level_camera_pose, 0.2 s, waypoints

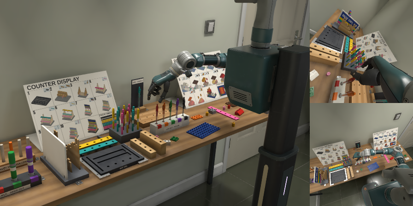R 36 601 1583, -15 99 8, -96 -13 -26, 10, tips 44 44 121, 15 91 126, 5 48 98, -9 39 78, -21 38 64. Base. Camera 785, 1 37 93, 100 -4 0
R509650646485599508404487474010t500500500i500500500m500500500r500500500l500500500 B500500500

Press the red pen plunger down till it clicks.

R509650646485599508404487474033t519553458i510549476m499604505r491592531l481564536
